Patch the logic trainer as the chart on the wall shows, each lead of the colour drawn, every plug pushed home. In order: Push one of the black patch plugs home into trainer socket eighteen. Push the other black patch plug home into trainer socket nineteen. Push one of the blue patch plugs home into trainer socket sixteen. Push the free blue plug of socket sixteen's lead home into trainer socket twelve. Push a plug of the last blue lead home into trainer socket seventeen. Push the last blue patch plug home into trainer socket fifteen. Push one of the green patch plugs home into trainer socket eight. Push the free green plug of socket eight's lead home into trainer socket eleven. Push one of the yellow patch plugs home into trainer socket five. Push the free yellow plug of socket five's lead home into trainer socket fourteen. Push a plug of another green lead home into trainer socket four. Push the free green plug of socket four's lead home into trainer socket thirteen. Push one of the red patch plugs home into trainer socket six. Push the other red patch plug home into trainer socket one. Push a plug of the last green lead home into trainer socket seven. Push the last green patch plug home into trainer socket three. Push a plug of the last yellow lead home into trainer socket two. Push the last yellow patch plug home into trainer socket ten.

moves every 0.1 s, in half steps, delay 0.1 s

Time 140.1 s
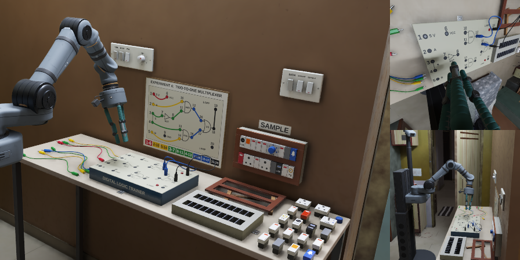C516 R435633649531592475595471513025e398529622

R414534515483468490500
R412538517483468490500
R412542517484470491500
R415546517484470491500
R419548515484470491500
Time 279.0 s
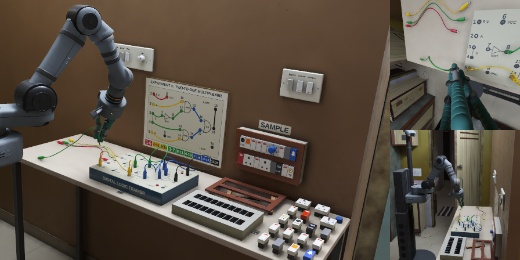C516 R417629644463584540591525532015e419521593

R538502506524506525500
R535514504522506524500
R525534504516504519500
R516552502510502510500
R507562500
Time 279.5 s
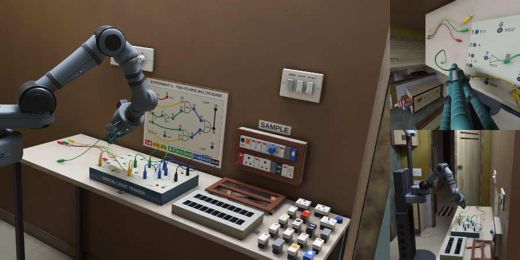C516 R425632645449566555586538534015e435534589

R503560500500502500500
R498544499
R500528500
R500512500
hold
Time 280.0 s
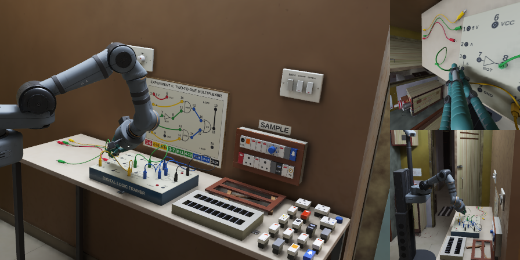C516 R426646645448564557585539535015e442545592

R498500499
hold
hold
R498506499
R497510498
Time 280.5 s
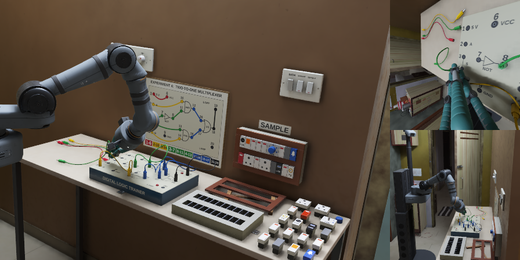C516 R426646645448564557586539534015e442545592

R495512496500500503500
R495512496
R497512498
R498512499
R500510500
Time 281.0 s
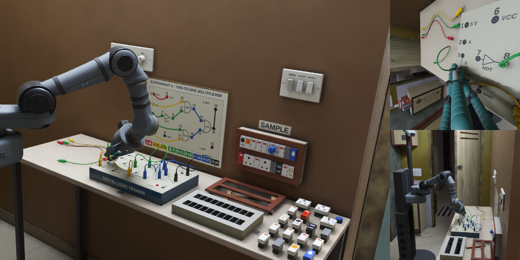C516 R425649644447563557585540535015e443548592

R500508500
R500506500
hold
hold
R500506500497500498500
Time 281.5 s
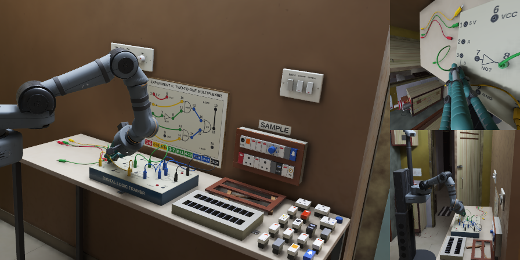C516 R425650644447563557585540535015e444549592

R500506500495500494500
R500506500490500490500
R500506500485500486500
R500508500482500484500
R500508500482498484500
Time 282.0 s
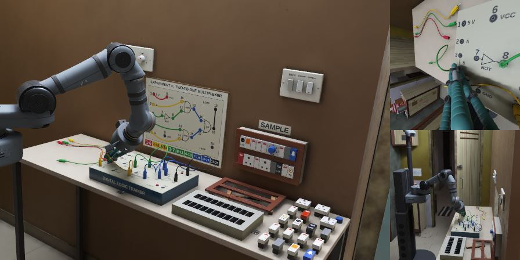C516 R425651645453572552588535531015e439543595

R501508498487498488500
R501510498489500492500
R502510497494500495500
hold
R501506498
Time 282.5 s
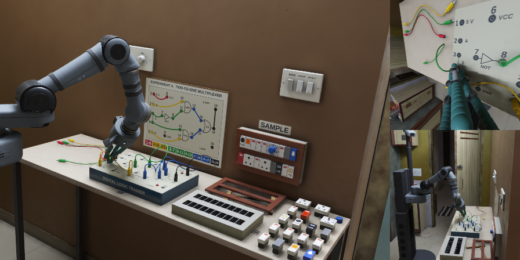C516 R425651644457577547590532529015e436540597

R501502498495500496510
R498500499492500494506
R498498499489498492500
R497494500484498485500
R499494502478500479500
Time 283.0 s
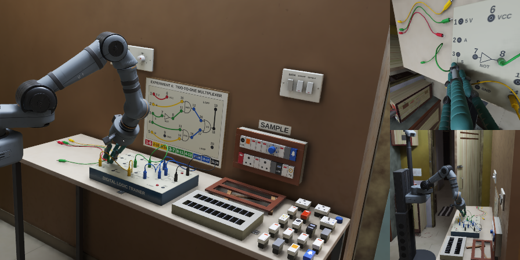C516 R425650644463584540592528527021e431536600

R496492505477500478500
R495492506478500479500
R494492505478500479500
R495490506480500477500
R495490506481500478500
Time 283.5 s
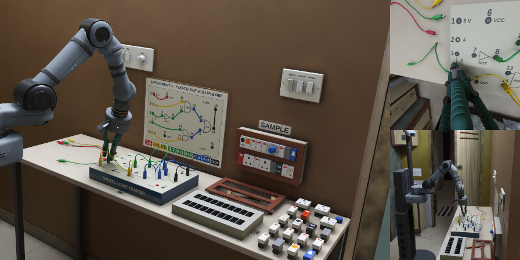C516 R424648645481596522596513523021e416527608

R496492505482500481500
R498494503486500485500
R498496503490502487500
R497498500
hold
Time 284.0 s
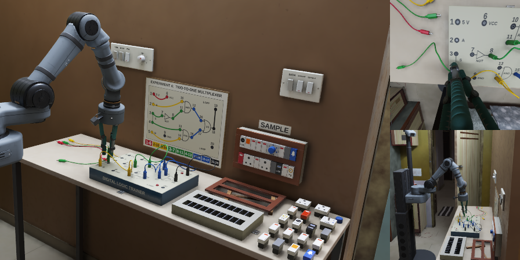C516 R423646646494599511598503521021e407524614

hold
R500500500499500502479
R500500500
hold
hold
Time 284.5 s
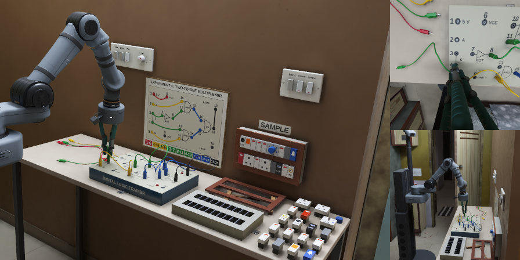C516 R423646646494599510598504521006e407524614

hold
hold
hold
hold
hold
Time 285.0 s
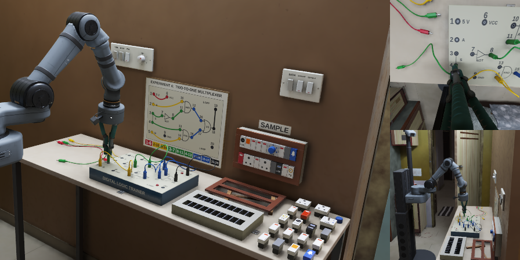C516 R423646646494599510598504521005e407524614

R500502500
hold
R500504500
R500506500
R500512500
R500522500
R500530500
R500534500498500499500
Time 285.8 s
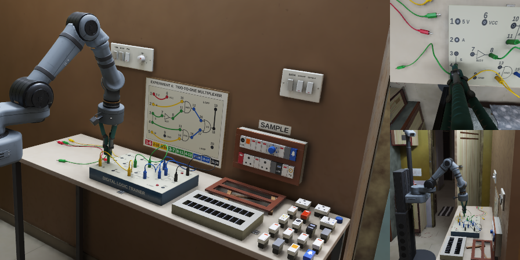C516 R423647646494599511598504521005e408525615

R500534500
R500542500
hold
hold
R500536500
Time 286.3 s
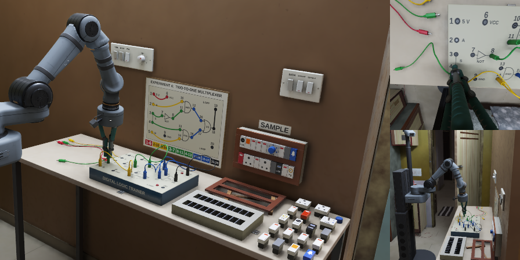C516 R423648646495599512598503521006e408525615

hold
R500534500
R500522500
R500510500496498502516
R500506500
R500502500
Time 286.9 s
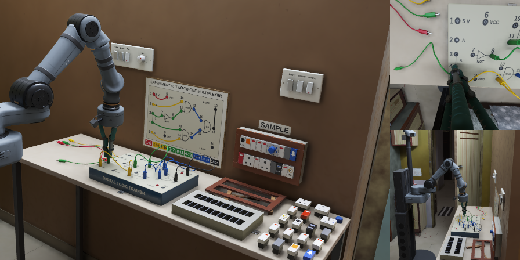C516 R423648646494599510598504522008e408525615

hold
hold
hold
R500498500
R502490497
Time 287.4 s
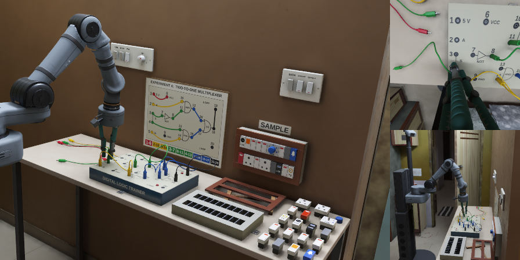C516 R423649646494599510597504522022e408525615

R504482495
R506470492500500500503
R505460494
R498444499500502503500
R488434506499504504500
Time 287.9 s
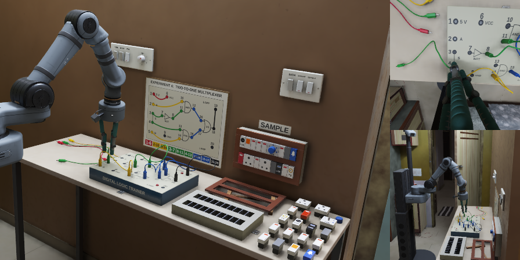C516 R424641645494599510598504522025e404520609

R467444518496508515500
R444466531495512526500
R434500538494514531500
R431526539494516531500
R430536537496516532500
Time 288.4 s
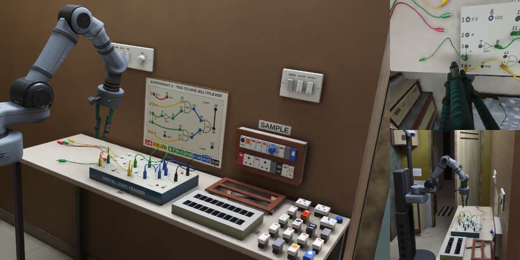C516 R414631651479597509597520513025e402519610

R428538539496516532500
R427540541496516532500
R424540541496516532500
R424544541496516532500
R426548539494516531500
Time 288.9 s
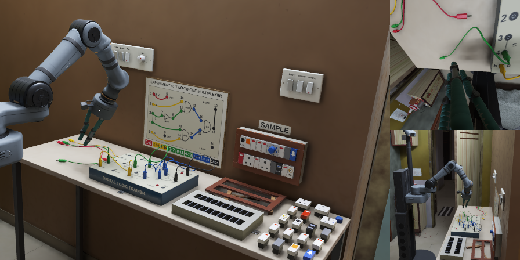C516 R392642662450586509586550495025e408535627

R440550533496512525500
R458550523498510519500
R475538514499508512500
R487524508501504506500
R495512504
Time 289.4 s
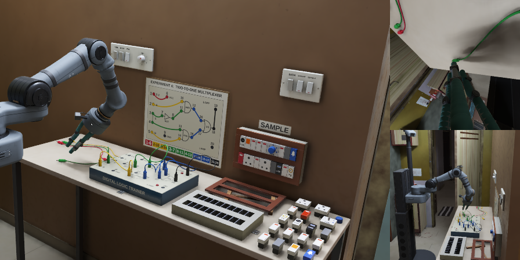C516 R380654669436576511575565486025e410549635

hold
hold
hold
R494504498500502497500
R486508499498504493500
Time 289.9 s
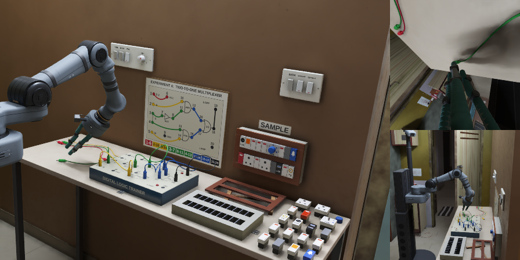C516 R379655669436576512575565486025e409548635

R474514501497506488500
R466520502496506482500
R466524499496506482500
R471524498496506485500
R484522498497504490500
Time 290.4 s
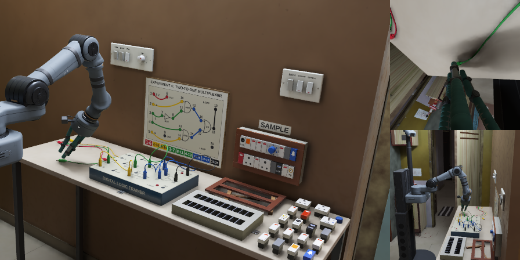C516 R371660669448585513582553479025e399544639

R493522500498502496500
R497522500
R500518500
R500510500
hold
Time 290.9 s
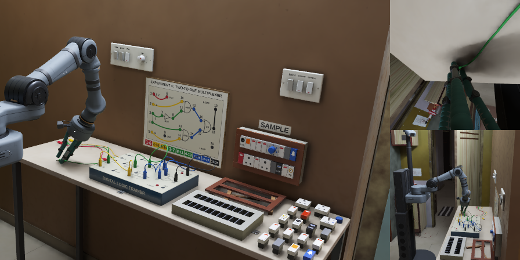C516 R370665669450586512583552478025e398547642

hold
hold
R500500500500500500475
R500502500
hold
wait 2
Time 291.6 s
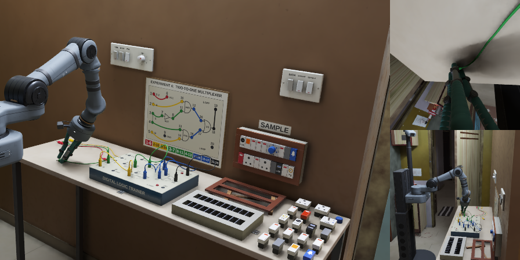C516 R370666669450586512583552478016e398547642

hold
hold
hold
hold
hold
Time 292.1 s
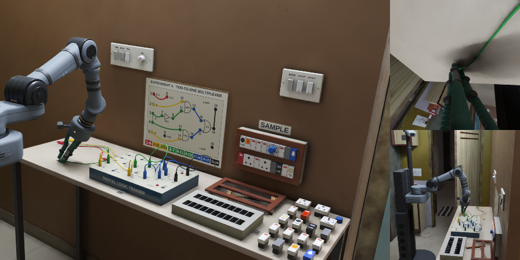C516 R370666669450586512583552478014e398547642

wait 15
R500490500
R502478501501500498500
R504464498499500494500
R509454494496500489500
R521448488493500480500
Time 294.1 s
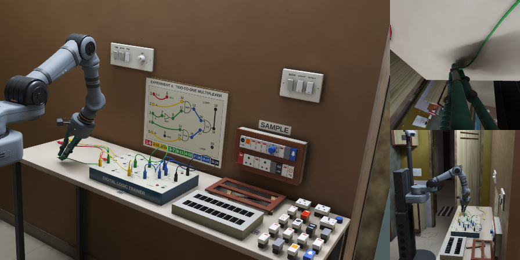C516 R371660669452587512584549478014e395540638

R533448482490498473500
R544450478488498469500
R552456474488500466500
R562464471489500464500
R567468467489500464500
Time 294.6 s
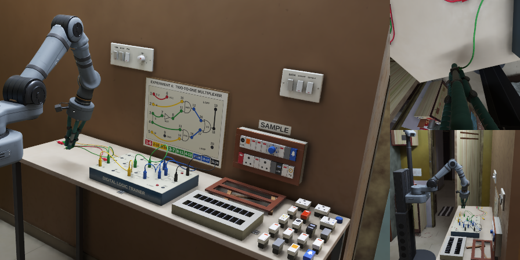C516 R382646663477597505594523475014e385525629

R572472464489500464500
R576476462488500463500
R580480460488500463500
R583484459488500463500
R583484459489502462500
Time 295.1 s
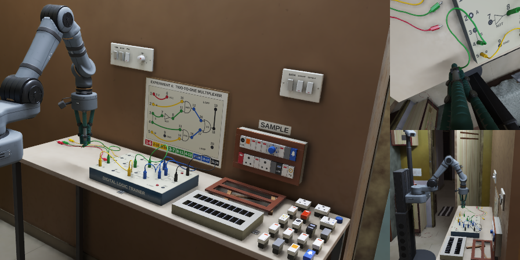C516 R402640653509599495596490475014e381519624

R583484459489502462500
R584482458488500463500
R584482458489500464500
R582484457490500463500
R582484457489500462500
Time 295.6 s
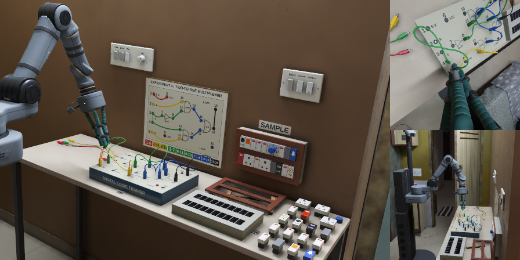C516 R424635642541590487587457476014e381519624

R582482457488502463500
R583482459488502463500
R580490460489500464500
R570504463491500468500
R550528473494500478500
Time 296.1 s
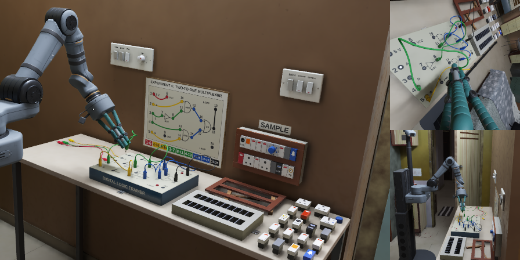C516 R446631631567571478569430482014e388525629

R531548486496500485500
R515558494
R505558496
R500544497500500500500
R498528499
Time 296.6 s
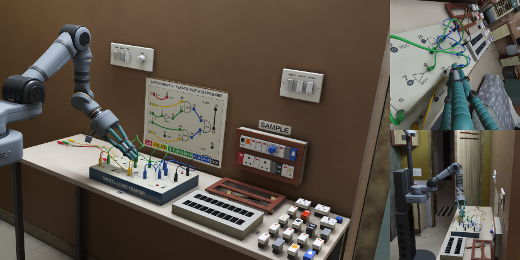C516 R452644628573564476562423483014e394540639

R500512500
hold
hold
hold
hold
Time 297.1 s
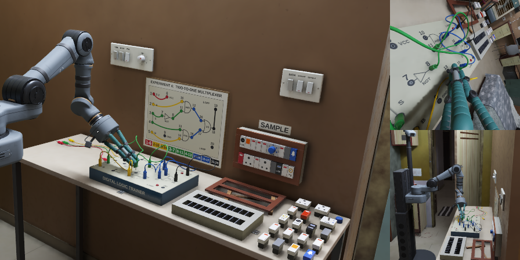C516 R452647628573564477562423483014e395541640

hold
hold
hold
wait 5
R500508500500500497500
R500514500499500494500
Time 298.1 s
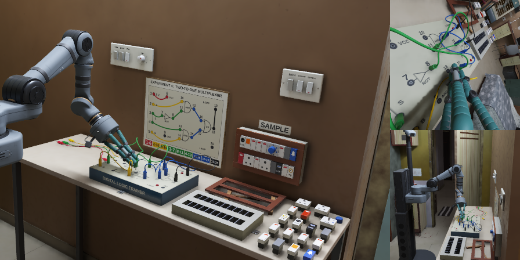C516 R452647628574564477561423483014e395542640

R500516500
R500514500500500497500
R500512500
R500510500
R500508500499500502500
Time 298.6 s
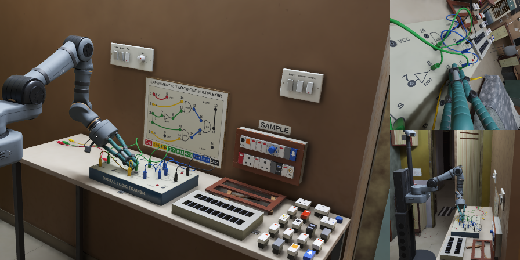C516 R452650628576561476559421483014e395547643

hold
hold
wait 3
R501506498499500504500
R500506500501500508500
R500506500505500514500
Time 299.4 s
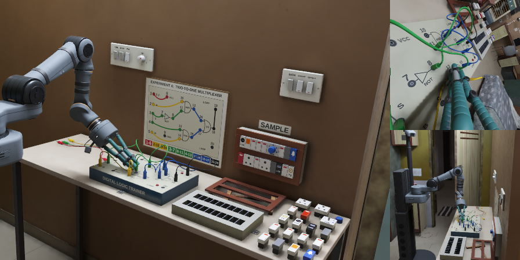C516 R452651628574562476560422483014e395546643

R500506500506500519500
R500506500506500525500
R498508499508500526500
R499508502508498526500
R499508502508498523500
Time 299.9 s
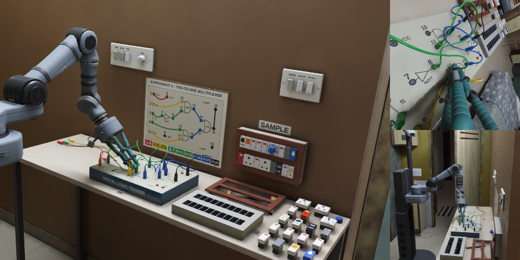C516 R452651628561577481574436479015e401537633

R498508503504500518500
R498510503503500512500
hold
hold
R498506503
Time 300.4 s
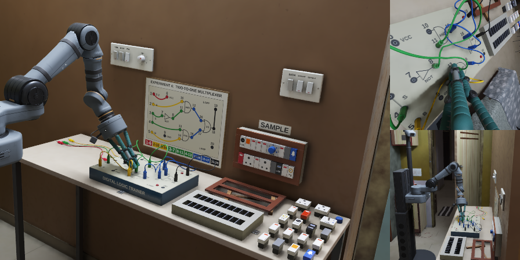C516 R452651628555582482578442477014e403534629

R498502503501498506510
R499500502503498510507
R499498502505498514500
R500496500506500522500
R501496498508500529500
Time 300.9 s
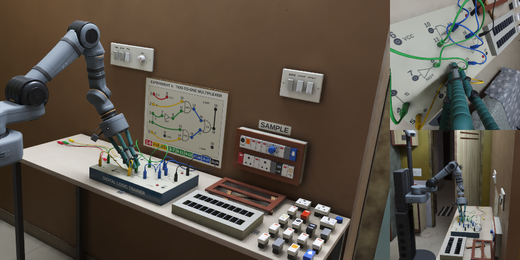C516 R451651628549586484583449477022e404532626

R506492499510502527500
R510486497509502524500
R510486497509502524500
R507486498509502524500
R505488496507502520500
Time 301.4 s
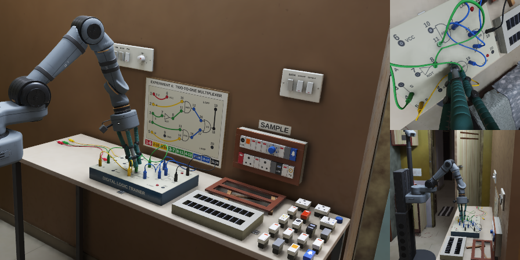C516 R453647627524597491592474471022e412526612

R504492498505500516500
R500496500504500511500
hold
hold
R500502500500500500479
